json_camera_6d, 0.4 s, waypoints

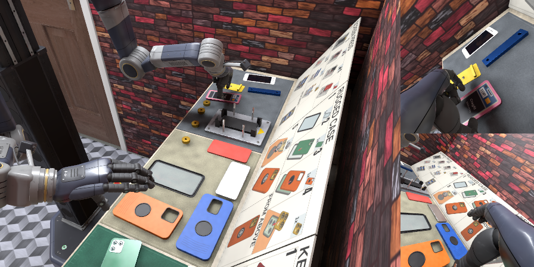R -153 118 621, 54 52 66, 79 -58 -18, 96, tips 15 -12 123, 21 106 124, 4 106 125, -13 107 122, -28 104 102. L 90 -147 1097, 4 76 65, -34 62 -70, 36, tips 15 -11 112, 15 -82 113, 6 -44 75, -10 -40 66, -21 -39 60. Base. Camera 635, -3 -75 -66
{"right": {"position": [-0.153, 0.118, 0.621], "rotation": [-0.289, -0.622, 0.728, 0.792, -0.582, -0.183], "gripper": 0.096, "thumb": [0.015, -0.012, 0.123], "index": [0.021, 0.106, 0.124], "middle": [0.004, 0.106, 0.125], "ring": [-0.013, 0.107, 0.122], "little": [-0.028, 0.104, 0.102]}, "left": {"position": [0.090, -0.147, 1.097], "rotation": [0.939, 0.200, -0.282, -0.343, 0.623, -0.703], "gripper": 0.036, "thumb": [0.015, -0.011, 0.112], "index": [0.015, -0.082, 0.113], "middle": [0.006, -0.044, 0.075], "ring": [-0.010, -0.040, 0.066], "little": [-0.021, -0.039, 0.060]}, "base": [0.000, 0.000, 0.000]}

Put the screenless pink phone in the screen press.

{"right": {"position": [-0.153, 0.118, 0.621], "rotation": [-0.289, -0.622, 0.728, 0.792, -0.582, -0.183], "gripper": 0.096, "thumb": [0.015, -0.012, 0.123], "index": [0.021, 0.106, 0.124], "middle": [0.004, 0.106, 0.125], "ring": [-0.013, 0.107, 0.122], "little": [-0.028, 0.104, 0.102]}, "left": {"position": [0.091, -0.135, 1.110], "rotation": [0.950, 0.182, -0.254, -0.311, 0.632, -0.710], "gripper": 0.037, "thumb": [0.014, -0.011, 0.112], "index": [0.015, -0.082, 0.113], "middle": [0.006, -0.044, 0.075], "ring": [-0.010, -0.040, 0.066], "little": [-0.021, -0.039, 0.060]}, "base": [0.000, 0.000, 0.000]}
